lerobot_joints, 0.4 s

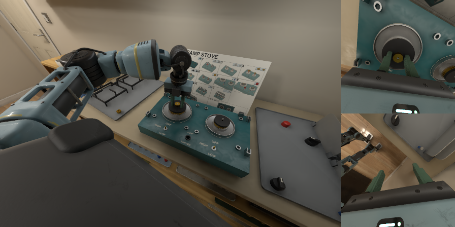R joints 121 71 -73 125 -72 108 -3, 365 -329 220, 0 1 -100, 87 -50 -1, 76. L joints 116 45 -89 97 -88 92 -111, 521 244 114, 0 0 -100, 29 -96 0, 34. Torso joints 439. Base. Head 34 46. Camera 162 45 472, 58 38 -72, 55 -83 0
{"right_j1.pos": 120.6, "right_j2.pos": 71.2, "right_j3.pos": -72.5, "right_j4.pos": 125.1, "right_j5.pos": -72.5, "right_j6.pos": 108.2, "right_j7.pos": -2.9, "right_grip.pos": 70, "left_j1.pos": 115.8, "left_j2.pos": 45.2, "left_j3.pos": -89.4, "left_j4.pos": 97.1, "left_j5.pos": -87.5, "left_j6.pos": 92.5, "left_j7.pos": -111.5, "left_grip.pos": 31, "t1.pos": 439.4, "forward.pos": 0.0, "left.pos": 0.0, "turn_left.pos": 0.0, "pan.pos": 33.6, "tilt.pos": 46.0}

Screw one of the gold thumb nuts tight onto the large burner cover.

{"right_j1.pos": 120.6, "right_j2.pos": 71.1, "right_j3.pos": -72.5, "right_j4.pos": 125.0, "right_j5.pos": -72.5, "right_j6.pos": 108.2, "right_j7.pos": -2.9, "right_grip.pos": 70, "left_j1.pos": 116.3, "left_j2.pos": 45.3, "left_j3.pos": -90.2, "left_j4.pos": 97.0, "left_j5.pos": -87.3, "left_j6.pos": 91.8, "left_j7.pos": -59.5, "left_grip.pos": 31, "t1.pos": 439.3, "forward.pos": 0.1, "left.pos": -0.1, "turn_left.pos": 0.0, "pan.pos": 33.6, "tilt.pos": 46.0}
